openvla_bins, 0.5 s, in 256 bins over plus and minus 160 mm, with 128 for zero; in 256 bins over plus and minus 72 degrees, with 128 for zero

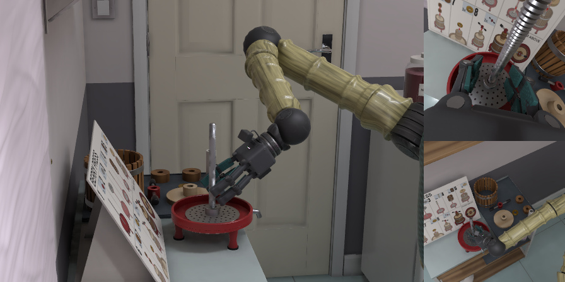R 9 110 1630, -77 62 -10, -33 -27 90, 56. Camera 685, 1 -96 -28

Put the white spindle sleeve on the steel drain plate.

150 43 111 128 124 127 128
